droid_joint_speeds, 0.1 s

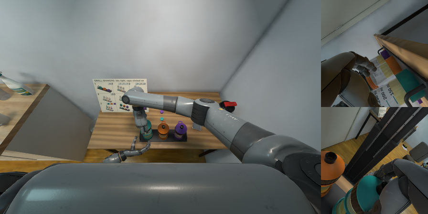R joints 56 3 -72 68 88 -98 -114, 381 101 1005, 0 1 -100, -99 -15 -1, 69, tips 17 2 124, 27 89 125, 6 87 124, -14 43 57. L joints -22 31 -41 71 -22 54 -66, 313 128 891, 92 -38 -13, 38 92 0, 86, tips 17 5 124, 28 -98 125, 6 -98 125, -17 -99 121. Torso joints 911. Base. Head 0 58. Camera 119 0 1651, 53 0 -85, 0 -100 0

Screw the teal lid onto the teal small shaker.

[0.42, -0.19, -0.54, -0.18, 0.26, -0.06, -0.83, 0.43, 0.000, 0.000, 0.000, 0.000, 0.000, 0.000, 0.000, 0.000, 0.000, 0.000, 0.000, 0.000, 0.01, -0.01, 0.00, -0.01, 0.00, -0.01, 0.00, 0.10, 0.000, 0.000, 0.000, 0.000, 0.000, 0.000, 0.000, 0.000, 0.000, 0.000, 0.000, 0.000, 0.003, 0.000, 0.000, 0.00, 0.00, 0.00]
